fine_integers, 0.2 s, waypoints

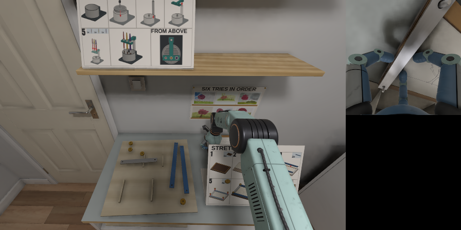R 647 -27 22, 2 -1 -100, 2 -100 1, 42, tips 0 -29 133, 25 15 133, -25 14 132. Base. Camera 56 211 771, 78 1 -63, 1 -100 0
64661,-2688,2155,31345,273,339,4179,0,-2890,13296,2484,1471,13263,-2528,1402,13232,0,0,0

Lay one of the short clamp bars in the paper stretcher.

64601,-2688,3199,31347,271,352,4602,0,-3008,13298,2655,1531,13262,-2842,1498,13301,0,15,0
